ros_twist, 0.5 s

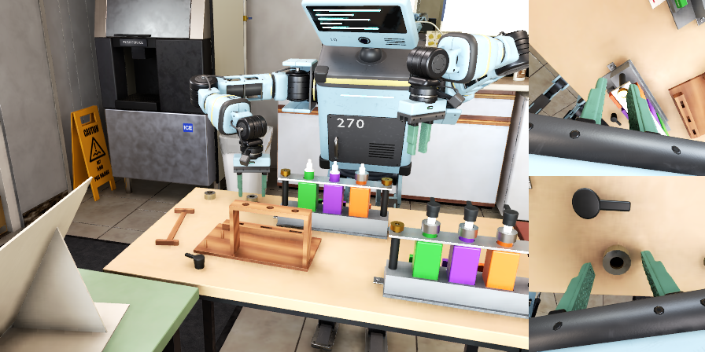R 425 -317 32, 0 0 -100, 28 -96 0, 61. L 560 150 251, -1 0 -100, 68 -73 0, 27. Base. Camera 1717 79 576, -91 -25 -34, -27 96 0

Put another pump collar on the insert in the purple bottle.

right_twist: {linear: {x: 0.001, y: 0.000, z: -0.032}, angular: {x: 0.00, y: 0.00, z: 0.02}}
right_gripper: {position: 0.061}
left_twist: {linear: {x: 0.000, y: 0.000, z: 0.000}, angular: {x: 0.00, y: 0.00, z: 0.00}}
left_gripper: {position: 0.027}
cmd_vel: {linear: {x: 0.000, y: 0.000}, angular: {z: 0.000}}
